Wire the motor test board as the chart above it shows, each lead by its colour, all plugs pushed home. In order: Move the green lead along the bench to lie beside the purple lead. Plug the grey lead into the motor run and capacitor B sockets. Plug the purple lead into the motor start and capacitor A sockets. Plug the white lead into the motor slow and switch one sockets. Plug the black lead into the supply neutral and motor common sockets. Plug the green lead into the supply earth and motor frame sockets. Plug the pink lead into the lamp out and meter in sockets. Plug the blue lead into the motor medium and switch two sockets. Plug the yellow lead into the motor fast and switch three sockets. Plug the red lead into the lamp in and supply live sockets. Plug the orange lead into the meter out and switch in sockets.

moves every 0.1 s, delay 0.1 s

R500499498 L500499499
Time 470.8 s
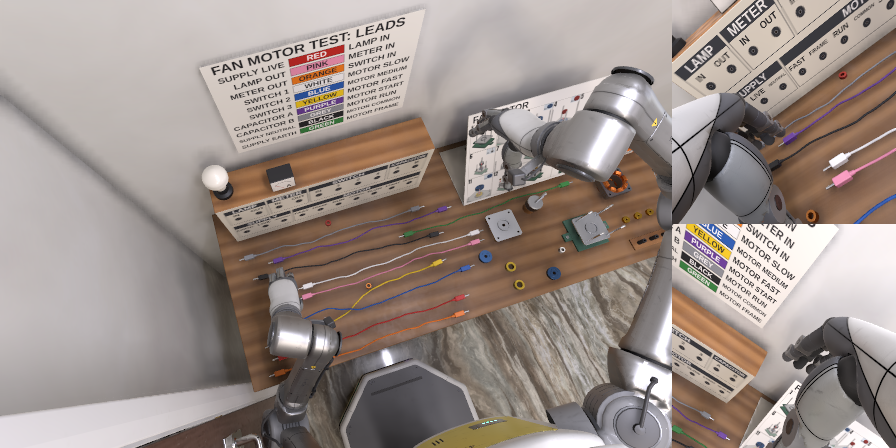C570 R565672349500600500471500596103t509490633i525612635m507613635r489613631e648663319 L464762299500600500529500404104t509510633i525388635m506387635r489387631e459779222

B499498504
R500499499 B498491514
B496482528
B494474541
B492468552
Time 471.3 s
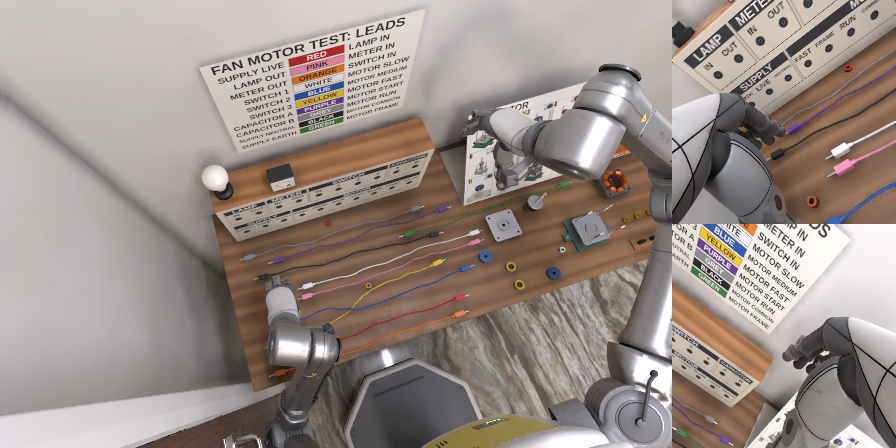C570 R561672349500600500467500594103t509490633i525612635m507613635r489613631e647663322 L463762295500600500533500406104t509510633i525388635m506387635r489387631e462779218

B491462561
B491457568
B491455572
B491455573
B491456571
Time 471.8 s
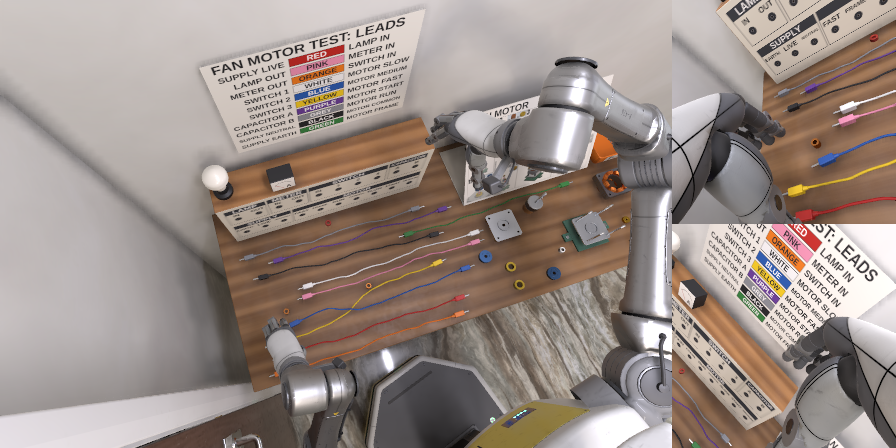C570 R546672347500600500443500582103t509490633i525612635m507613635r489613631e636663341 L465762269500600500557500418104t509510633i525388635m506387635r489387631e481779196

B491458566
B492463559
B493469550
B494476538
B496485524
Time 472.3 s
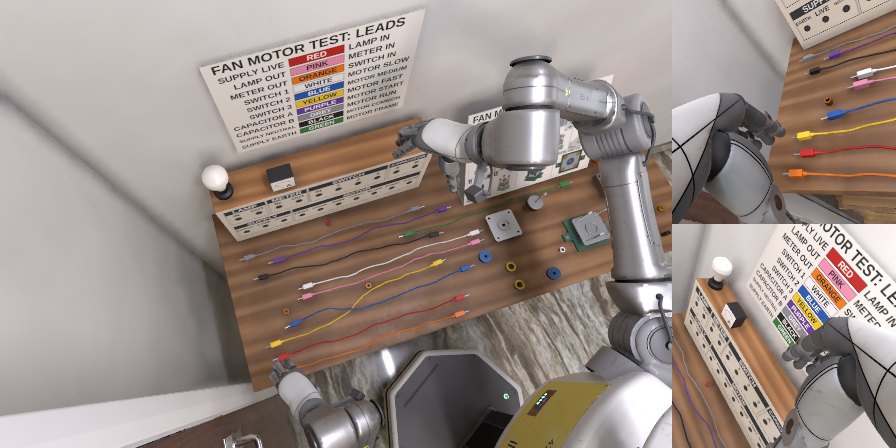C570 R533672343500600500426500568103t509490633i525612635m507613635r489613631e621663358 L472762248500600500574500432104t509510633i525388635m506387635r489387631e505779180

B498494511
hold
hold
hold
hold
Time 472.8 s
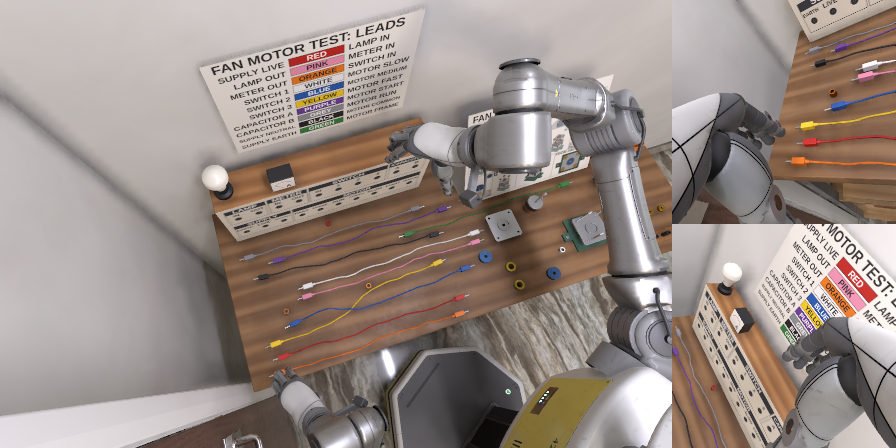C570 R531672341500600500424500565103t509490633i525612635m507613635r489613631e617663360 L472762245500600500576500435104t509510633i525388635m506387635r489387631e510779177

hold
Li499500500m500505500r500501500
Li496500500m499530495r499519501
Li494500500m499557473r499551488
Li493500500m500555455r500565456
